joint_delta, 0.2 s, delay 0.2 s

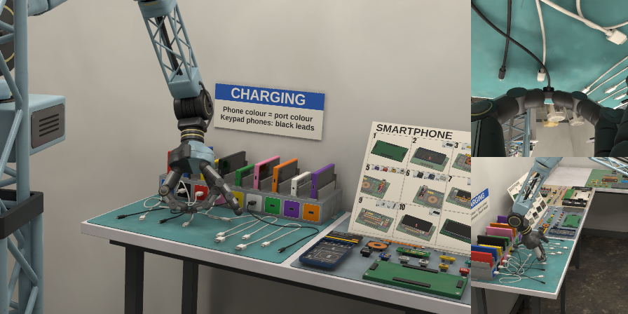R joints 15 61 -8 90 -10 54 79, 599 -274 40, -48 -10 -87, 0 -99 11, 9, tips 0 -19 158, 30 115 165, 0 13 160, -30 115 165. Torso joints 644. Camera -938 -542 495, 97 10 -20, 12 -99 5

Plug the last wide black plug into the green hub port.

R499502503501498496494491t500503499i500503498m500496498r500503498
